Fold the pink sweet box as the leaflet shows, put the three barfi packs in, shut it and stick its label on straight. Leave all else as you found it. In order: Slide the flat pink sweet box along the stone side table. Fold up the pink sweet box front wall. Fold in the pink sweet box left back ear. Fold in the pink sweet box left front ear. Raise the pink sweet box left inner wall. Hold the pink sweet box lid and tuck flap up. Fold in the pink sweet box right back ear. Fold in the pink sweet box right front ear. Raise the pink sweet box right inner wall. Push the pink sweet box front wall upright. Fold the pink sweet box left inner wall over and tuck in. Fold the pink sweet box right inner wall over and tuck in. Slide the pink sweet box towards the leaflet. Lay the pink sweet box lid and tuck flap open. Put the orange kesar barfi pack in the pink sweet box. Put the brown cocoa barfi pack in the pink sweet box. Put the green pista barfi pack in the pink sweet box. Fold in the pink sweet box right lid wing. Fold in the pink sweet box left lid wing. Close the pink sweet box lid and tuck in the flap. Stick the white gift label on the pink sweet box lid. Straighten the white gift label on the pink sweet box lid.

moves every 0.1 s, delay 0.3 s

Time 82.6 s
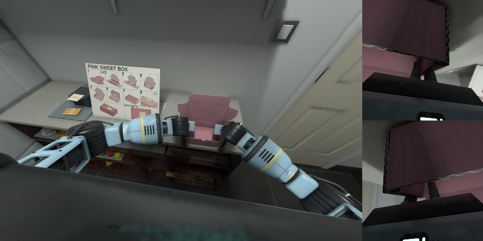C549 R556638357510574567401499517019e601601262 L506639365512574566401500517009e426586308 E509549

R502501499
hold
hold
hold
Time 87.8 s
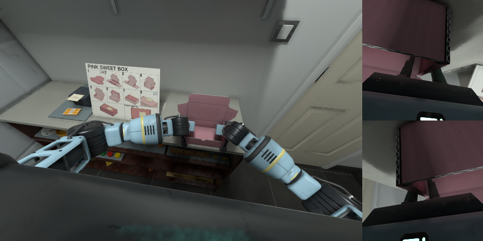C549 R557638357511574566401500517018e602601262 L506638365511574566401500517040e427586308 E509549

R500500500500500500496
hold
R500500500500500500497
hold
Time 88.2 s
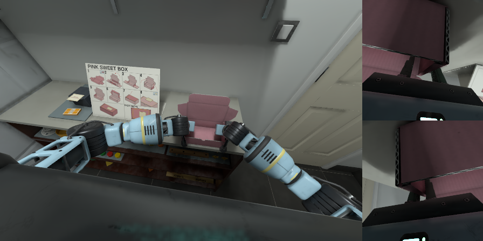C549 R557638357511574566401500517009e602601262 L506638365511574566401500517040e427586308 E509549

hold
hold
L499490495
L496472486
R500495499e503496502 L493460483497501498500e483484505
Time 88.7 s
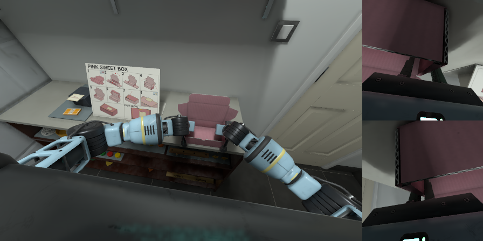C549 R557638357511574566401500517009e602601262 L506638365511574566401500517040e427586308 E509549

R500484498 L489459486492501495500e478480505
R501480494 L485453488485502491500e472477504
R502487486 L483443485478504486500e466473502
R504493477 L484442480475505483500e465475498
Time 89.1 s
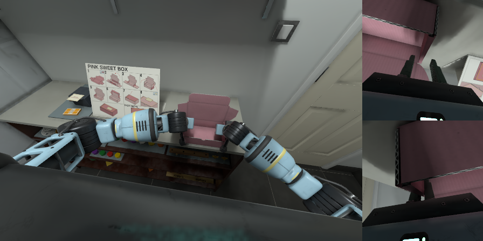C549 R557634356511574566401500517009e603600263 L503623359515577562402505518040e419580310 E509549

R505497471 L488453475475506480500
R505501469 L495468473476508478500
R505502469 L501475474479509476500
R505501469500499500500 L505477475481508474500
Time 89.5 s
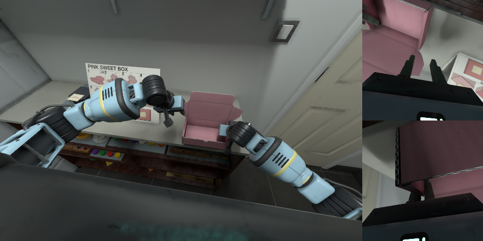C549 R559630347511574566401500517009e608600258 L496601351538587532408534517040e405571309 E509549

R505501468 L508480475482508474500
R505501468e515498480 L510483474481505476500
R505501469e515496481 L510486473478502479500
R505502469 L509490472476499483500
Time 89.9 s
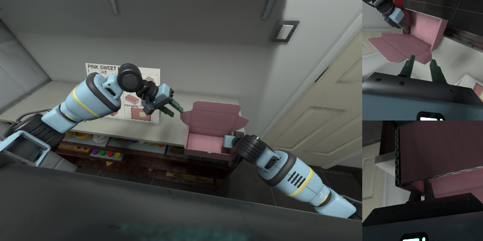C549 R561631333510574566401500516009e614601248 L498591340570571501429569513040e397576302 E509549

R505501469 L509494471473495488500
R504501476 L508498477470493492500
R502500489 L507499491469492494500e500509494
L506500501468492496500e502507496
